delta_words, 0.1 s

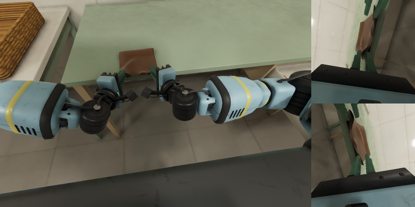R -8 352 367, -43 24 87, -4 -97 24, 14. L -125 354 344, 16 25 95, 5 96 -26, 14. Base. Head -8 58. Camera 1178, 0 85 53, 100 0 0

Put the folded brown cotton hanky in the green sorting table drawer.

R right 1 near 11 L right 1 near 10 tipaway 0 B500500500 E500500
